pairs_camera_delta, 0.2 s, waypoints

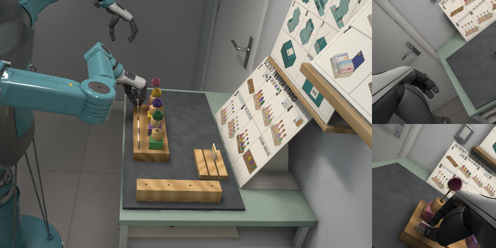R -172 -76 1323, 2 78 63, 100 -2 -1, 0, tips 15 39 124, 16 55 125, 7 44 63. L -251 -338 1460, -14 84 52, -95 4 -32, 50, tips 15 -14 124, 24 -79 125, 6 -79 125. Base. Camera 715, 13 -85 -52

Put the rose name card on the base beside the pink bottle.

R: position x=+0 y=+1 z=+1 thumb thumb_x=+0 thumb_y=-2 thumb_z=+0 index index_x=+0 index_y=+2 index_z=+0 middle middle_x=+0 middle_y=+0 middle_z=+0 | L: position x=+0 y=+0 z=+0 grip=-1 thumb thumb_x=+0 thumb_y=+0 thumb_z=+0 index index_x=+0 index_y=+0 index_z=+0 middle middle_x=+0 middle_y=+1 middle_z=+0
